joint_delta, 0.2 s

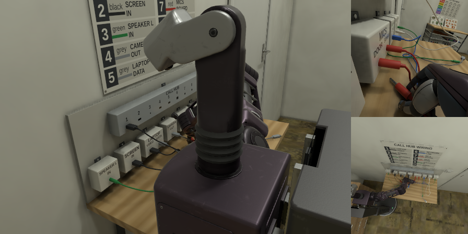R joints -42 116 -3 97 -127 57 -12, 417 -571 876, 44 -18 -88, -37 -93 0, 15, tips 12 20 104, 13 58 105, 5 36 62, -8 34 56, -18 33 50. Torso joints 621. Base. Camera -82 302 1422, 51 -76 -40, -84 -54 -5

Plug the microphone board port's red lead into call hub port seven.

R512497486486517471450502t500500500i499502500m500500500r500500500l500500500 B500500500
